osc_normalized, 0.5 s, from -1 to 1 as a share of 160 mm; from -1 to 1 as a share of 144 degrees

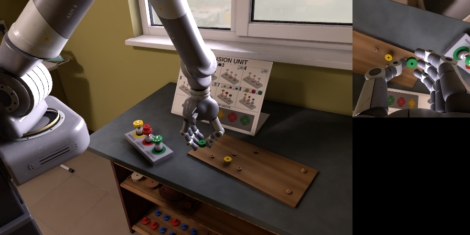R 498 -161 861, 1 0 -100, -40 92 0, 23, tips 0 -23 175, 30 17 176, 0 24 178, -30 18 176. Camera -31 -678 1406, 54 66 -51, 74 -67 -9

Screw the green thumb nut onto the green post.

[-0.352, 0.731, 0.110, -0.001, -0.001, 0.356, 0.89, 0.000, 0.000, 0.000, 0.000, 0.000, 0.000, 0.000, -0.010, -0.004, 0.000, 0.000, 0.000]
